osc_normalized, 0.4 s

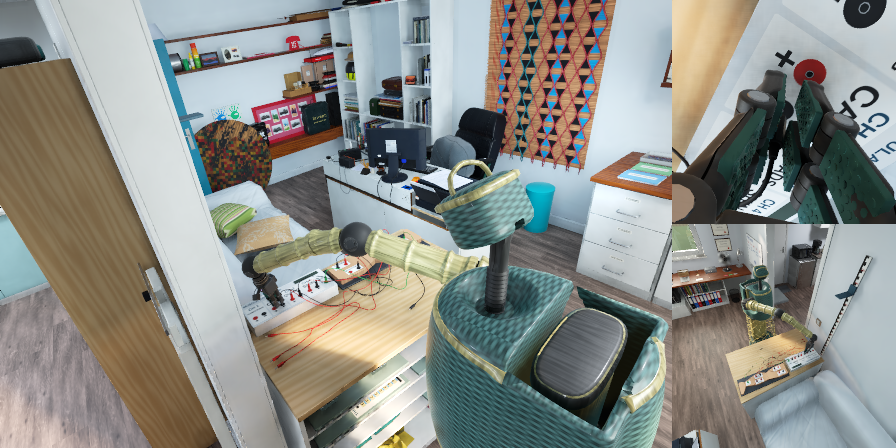R 954 101 916, 3 -28 -96, 99 11 -1, 11. Base. Camera -257 654 1954, 69 -54 -48, -66 -74 -13

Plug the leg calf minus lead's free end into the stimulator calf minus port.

[0.000, -0.001, -0.131, 0.024, 0.000, -0.001, 1.00, 0.000, 0.000, 0.000]
